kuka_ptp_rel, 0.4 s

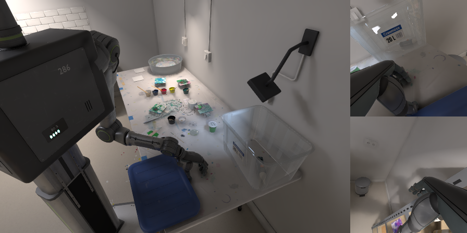R joints 43 93 134 -87 93 -124, 448 -409 684, 0 0 -100, 100 0 0, 114, tips 18 -13 147, 25 124 148, 5 125 149, -15 125 145, -33 123 122. L joints -18 -1 107 -18 -54 50, 416 324 21, 15 -14 -98, -71 -71 0, 58, tips 18 -18 148, 25 -93 149, 5 -94 149, -15 -94 144, -33 -96 130. Torso joints 924. Camera 624 -282 903, -36 71 -60, 91 41 -7

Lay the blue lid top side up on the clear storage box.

R: PTP_REL {A1 0.19, A2 -0.31, A3 0.00, A4 -0.08, A5 0.36, A6 0.05}
L: PTP_REL {A1 -0.98, A2 -0.98, A3 0.55, A4 -0.48, A5 0.53, A6 -0.57}
L: GRIP(58.7)
L: SET_ring({ring_x 0.0, ring_y 0.1, ring_z 1.1})
